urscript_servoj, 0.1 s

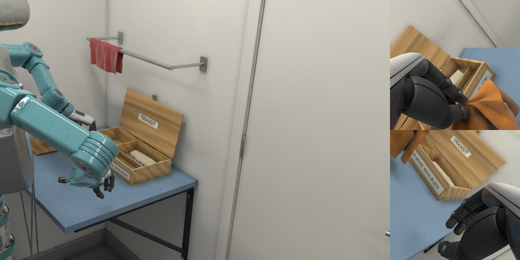R joints 70 48 -125 118 -32 -39 105, 371 -110 903, 25 23 -94, 71 62 34, 21, tips 15 28 124, 21 65 125, 4 65 125. L joints 82 55 -118 134 8 -63 93, 395 175 986, 16 -3 -99, -96 25 -16, 0, tips 16 -36 124, 21 -50 126, 4 -47 124. Torso joints 424. Base. Camera -52 -1382 1675, 49 80 -36, 87 -49 9
servoj([1.2149, 0.8422, -2.1736, 2.0527, -0.5605, -0.6877, 1.8291]) # right
rq_move(198) # right
set_thumb([0.015, 0.028, 0.124]) # right
set_index([0.021, 0.065, 0.125]) # right
set_middle([0.004, 0.065, 0.125]) # right
servoj([1.4374, 0.9637, -2.0578, 2.3344, 0.1434, -1.0997, 1.6256]) # left
rq_move(255) # left
set_thumb([0.016, -0.036, 0.124]) # left
set_index([0.021, -0.050, 0.126]) # left
set_middle([0.004, -0.047, 0.124]) # left
set_torso([0.424])
set_base([0.000, 0.000, 0.0000])

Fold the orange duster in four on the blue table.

servoj([1.2155, 0.8423, -2.1739, 2.0536, -0.5593, -0.6885, 1.8281]) # right
servoj([1.4853, 1.0450, -2.0711, 2.3479, 0.1547, -1.0680, 1.6171]) # left
set_thumb([0.020, -0.074, 0.104]) # left
set_index([0.017, -0.023, 0.110]) # left
set_middle([0.005, -0.035, 0.117]) # left
set_base([0.000, 0.000, -0.0005])
